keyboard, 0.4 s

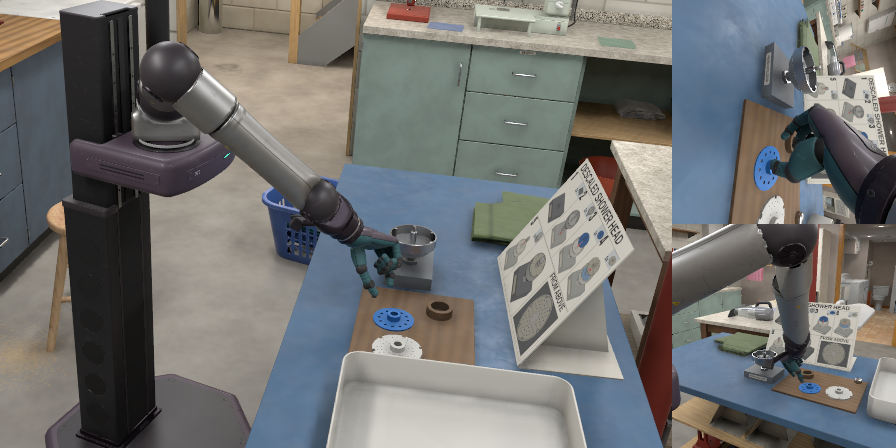R 149 812 1397, 36 88 -30, 64 0 77, 22, tips 15 21 125, 16 72 125, 6 43 75, -10 40 66, -21 39 60. Base. Camera 1701, 3 44 90, 100 -7 0

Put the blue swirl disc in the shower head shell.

> d15 r10 s27 k1 e4 x1
